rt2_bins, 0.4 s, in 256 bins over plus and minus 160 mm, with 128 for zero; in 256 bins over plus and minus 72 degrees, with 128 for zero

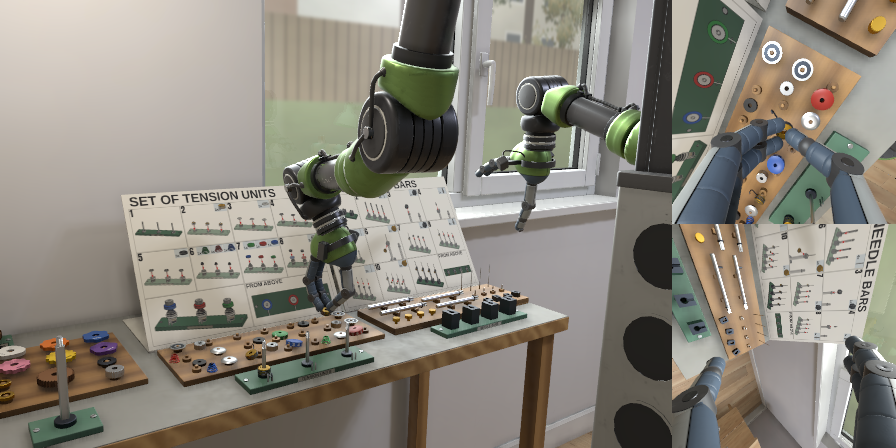R 457 -266 256, 69 -8 -72, 72 4 69, 126, tips 0 -75 146, 12 74 147, -12 74 147. L 486 145 74, 19 0 -98, -89 -43 -17, 0, tips 0 10 145, 12 -8 146, -12 -8 146. Base. Camera -420 669 423, 84 -50 -19, -51 -86 2

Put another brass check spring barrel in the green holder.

0 128 128 128 128 128 128 0 128 128 128 128 128 128 128 128 128 113 131 137 139 119 76 255 128 128 128 128 128 128 128 128 128 128 128 128
